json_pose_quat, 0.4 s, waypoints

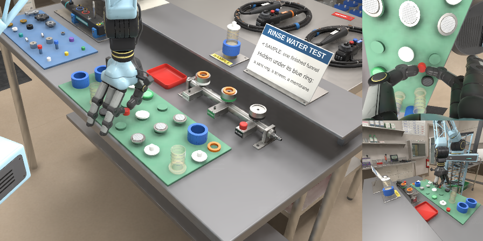R 620 -48 896, 0 0 -100, -97 26 0, 14, tips 0 -21 158, 30 111 168, 0 16 160, -30 107 170. Camera -231 -595 1626, 73 32 -60, 42 -91 4
{"arm": {"position": [0.620, -0.048, 0.896], "rotation": [0.001, 0.609, -0.793, -0.001], "gripper": 0.014, "thumb": [0.000, -0.021, 0.158], "index": [0.030, 0.111, 0.168], "middle": [0.000, 0.016, 0.160], "ring": [-0.030, 0.107, 0.170]}}

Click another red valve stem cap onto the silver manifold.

{"arm": {"position": [0.665, -0.125, 0.931], "rotation": [0.000, 0.441, -0.898, 0.001], "gripper": 0.000, "thumb": [0.000, -0.018, 0.157], "index": [0.030, 0.109, 0.170], "middle": [0.000, 0.011, 0.158], "ring": [-0.030, 0.100, 0.173]}}
